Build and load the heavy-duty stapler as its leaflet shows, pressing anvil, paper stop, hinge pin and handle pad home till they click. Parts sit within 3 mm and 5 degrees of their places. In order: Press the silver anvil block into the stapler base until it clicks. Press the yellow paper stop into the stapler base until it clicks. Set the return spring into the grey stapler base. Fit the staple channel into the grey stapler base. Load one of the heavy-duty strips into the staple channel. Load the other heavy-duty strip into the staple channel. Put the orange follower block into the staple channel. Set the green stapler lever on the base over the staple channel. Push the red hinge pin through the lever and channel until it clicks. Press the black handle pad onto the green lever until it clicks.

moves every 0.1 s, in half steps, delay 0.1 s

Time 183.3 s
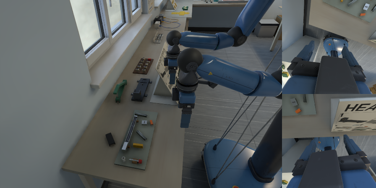C538 R538638460500600500510500600094e618585466 L535622368500600500510500600094e611586363

hold
R509498502 L507502494500498500500
R522496505 L519508483500492500500
R546492514 L537518465500484500500
R575488522 L557528446500476500500
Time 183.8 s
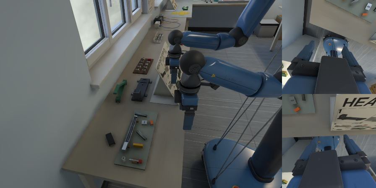C538 R543638462500600500510500600094e623587467 L538624364500600500503500600094e616588362

R597484527 L575538434500472500500
R607482529 L581542426500468500500
R610482530 L581544424500466500500
R608482533 L580548426498468500500
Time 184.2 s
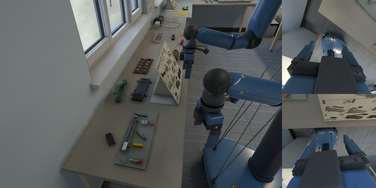C538 R566634468499600500510500600094e644591469 L555633348500600501480499598094e633591360

R606480533 L578554427498468500500
R606478533 L576558427500468498500
R603476530 L574562430500470498500
R597476527 L574566430498470500500
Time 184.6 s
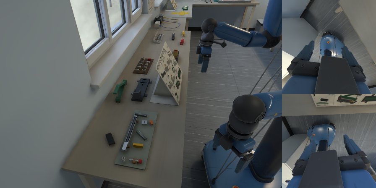C538 R589629474499600500510500600094e666590467 L572646332500600501457499590094e645591364

R581480522 L571564432498472500500
R566484518 L564560438498474498500
R546490514 L554552449498478498500
R529494510 L542542458498482498500
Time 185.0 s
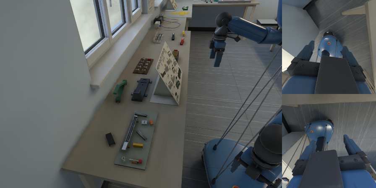C538 R604625478500600500510500600094e680586463 L586659319500600501440499580094e648590368

R518496506 L530530469498486498500
R511498504 L518518481498492500500
L510510491
hold
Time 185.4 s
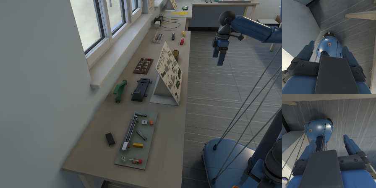C538 R607624479500600500510500600094e682585462 L591664314500600500434500575094e648590369

L502500498
hold
hold
L500500500500498500500
B502499497
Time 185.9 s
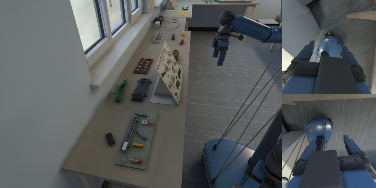C538 R607624479500600500510500600094e682585462 L591664314500600500434500575094e647590369

B506498489
L499498502 B511496479
B516494468
B521492458
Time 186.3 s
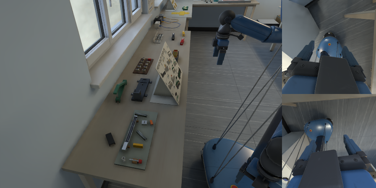C538 R607624483500600500514500599094e681585463 L584664319499600500437500578094e641590372

B526490449
B530488441
B532486434
B534485429
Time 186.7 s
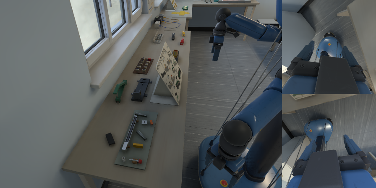C538 R608624498500600500531500595094e677585466 L558664340500600500451500587094e622590384

R502500504 B537484426
B538484424
B538483422
B538483422
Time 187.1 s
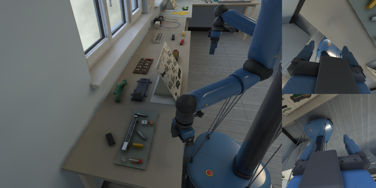C538 R614624519500600500552500586094e674585471 L529664376500600500472500596094e601590405

B537484426
B535485430
B532487434
B529488441
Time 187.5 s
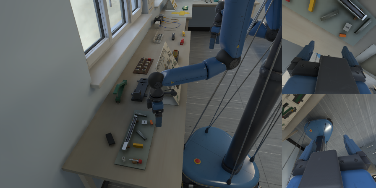C538 R624625537500600500570500572094e672585477 L509664417500600500495500600094e586590428

B525490449
B521492458
B516494468
B511496479
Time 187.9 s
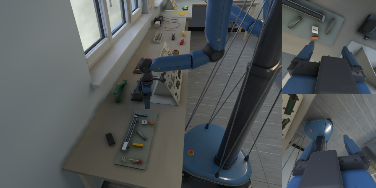C538 R633625548500600500579500561094e671585480 L501664446500600500510500600094e579590443

B506498489
hold
hold
hold
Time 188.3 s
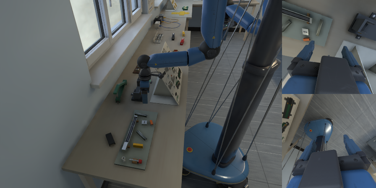C538 R635625550500600500581500558094e671585481 L500664452500600500512500599094e579590446

hold
hold
hold
E509501
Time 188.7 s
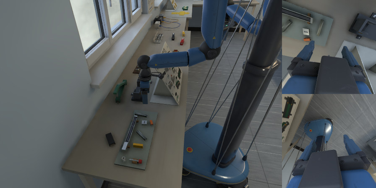C538 R634624549500600500581500558094e671585481 L500664451500600500512500599094e579590445

E533503
E566506
E599509
E622511
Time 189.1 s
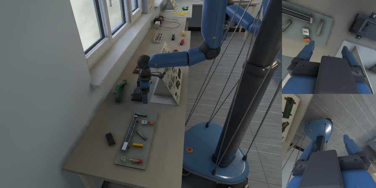C538 R635624549500600500581500558094e671585481 L500664451500600500512500599094e579590445

E631512
E624511
E603509
E569506
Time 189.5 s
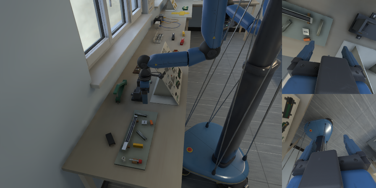C538 R634624549500600500581500558094e671585481 L500664452500600500512500599094e579590445

hold
hold
hold
hold
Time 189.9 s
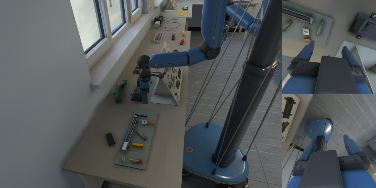C538 R634624549500600500581500558094e671585481 L500664451500600500512500599094e579590445

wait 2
L500500498500500500460
L498504486500500500460
L495512470500500500460
L490524445
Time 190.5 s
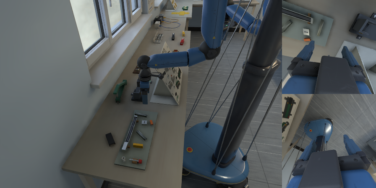C538 R635624549500600500581500558094e671585481 L500665449500600500512500599094e578590446

L487534423500500500460
L485544415498498500465
L488550419
L489548435
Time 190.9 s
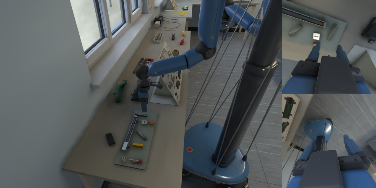C538 R635624549500600500581500558094e671585481 L497673433500600500512500599042e571591447

L492544453
L496536474
L500526490
L500514498
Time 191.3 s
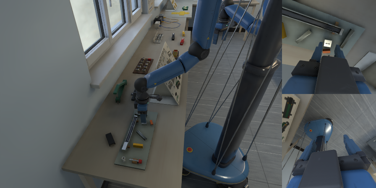C538 R634624549500600500581500558094e671585481 L496683424500600500512500599042e565591445

L500506500500500500500
L500504500
hold
hold
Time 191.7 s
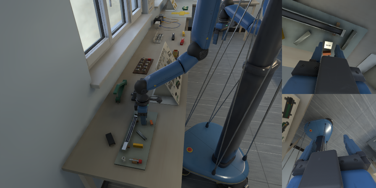C538 R635624549500600500581500558094e671585481 L496684424500600500512500599042e564591445

hold
hold
L502508498
L504516497
L502518498
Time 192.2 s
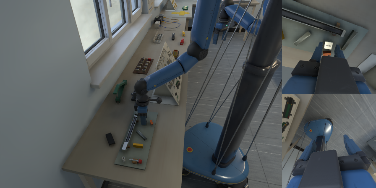C538 R635624549500600500581500558094e671585481 L496686424500600500512500599042e564591445

L500514498
hold
hold
L500500500500500500472
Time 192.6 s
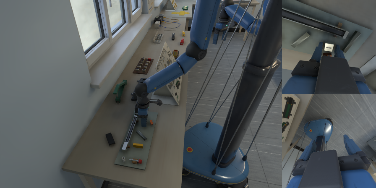C538 R634624549500600500581500558094e671585481 L496688424500600500512500599042e563591444

hold
hold
hold
hold
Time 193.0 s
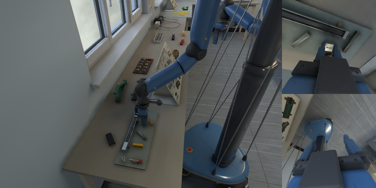C538 R635624549500600500581500558094e671585481 L496688424500600500512500599027e563591444

hold
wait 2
L500486502500502500500
L498472511500504500500
L494464536500514500500
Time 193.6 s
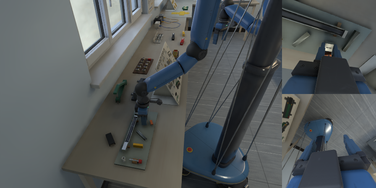C538 R634624549500600500581500558094e671585481 L496685425500600500513500599027e564591445

L490460563500528500500
L486456586500538500500
L483450600502544500500
L484448604502546500500
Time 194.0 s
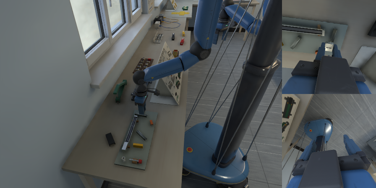C538 R635624549500600500581500558094e671585481 L493675442500600499539501592027e569591446

L482448607502546500500
L485452610502548500500
L487458612502548500500
L491468613502550500500
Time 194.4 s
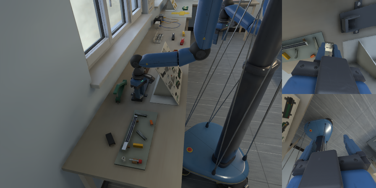C538 R634624549500600500581500558094e671585481 L490665466500600499569501573027e566591447

L496476616502552500500
L500488620502552500500
L507498621502552500500
L511508620502552500500
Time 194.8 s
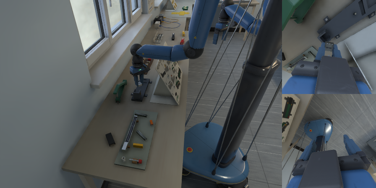C538 R634624549500600500581500558094e671585481 L491662492500600500591500540027e559590452

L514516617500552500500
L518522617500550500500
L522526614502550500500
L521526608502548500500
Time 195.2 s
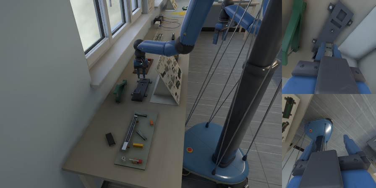C538 R634624549500600500581500558094e671585481 L495667518500600499600500503027e550587464

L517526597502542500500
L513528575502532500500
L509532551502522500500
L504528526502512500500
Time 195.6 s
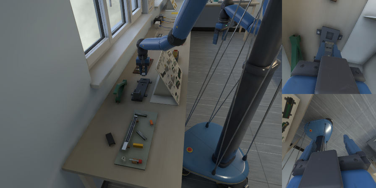C538 R634624550500600500581500558094e671585481 L498674534500600500597500478027e543582478

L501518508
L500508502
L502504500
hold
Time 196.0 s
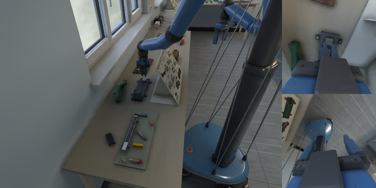C538 R634624549500600500581500558094e671585481 L498677535500600500597500476014e542580480

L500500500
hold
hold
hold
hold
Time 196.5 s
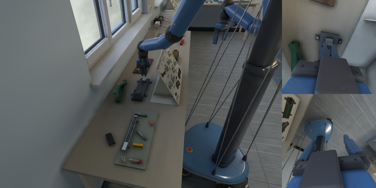C538 R634624549500600500581500558094e671585481 L498677535500600500597500476014e542580480

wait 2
R500506500 L500506500e500506500
R500518500e500518500 L500518500e500518500
R500530500e500532500 L500530500e500532500
R500532500e500534500 L500532500e502534500
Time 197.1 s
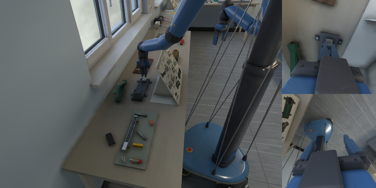C538 R634627549500600500581500558094e671589481 L498680535500600500597500476014e542584480

R500520500e500524500 L500522500e502524500
R500506500
hold
L502498500
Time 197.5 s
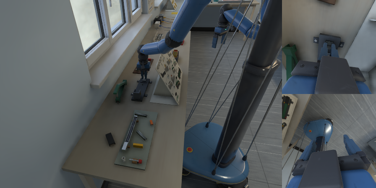C538 R634631549500600500581500558094e671592481 L498684536500600500597500476014e542587480

hold
L500500500
L500500500500500500526
L500500502
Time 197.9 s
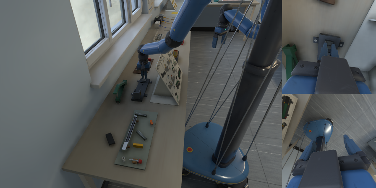C538 R634631549500600500581500558094e671592481 L498683536500600500597500476014e542587480

L500502502
hold
L500502500
hold
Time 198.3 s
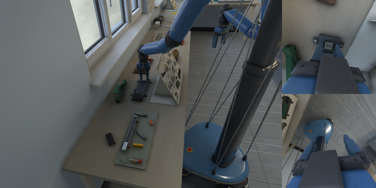C538 R634631549500600500581500558094e671592481 L499684536500600500597500476040e542587480

L500504500
L500510500
L500514500
L500514500
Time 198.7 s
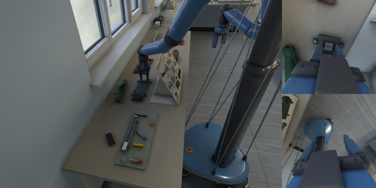C538 R634631549500600500581500558094e671592481 L498686536500600500597500476040e541586482

L500510500
L500504500
hold
L500500500500500500474
L500498500
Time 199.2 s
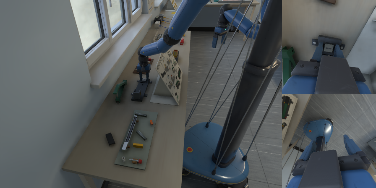C538 R634631549500600500581500558094e671592481 L499688536500600500597500476040e540585483

hold
hold
hold
hold
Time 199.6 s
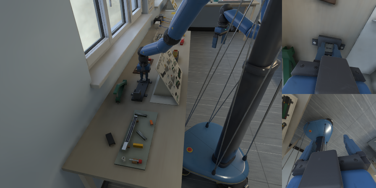C538 R634631549500600500581500558094e671592481 L498687536500600500597500476027e540585483

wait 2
L500506500
L500514500
L500518500
L502524498
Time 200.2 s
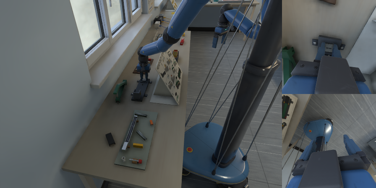C538 R635631549500600500581500558094e671592481 L498688536500600500597500476027e538583485

hold
hold
L502516500
L502506500
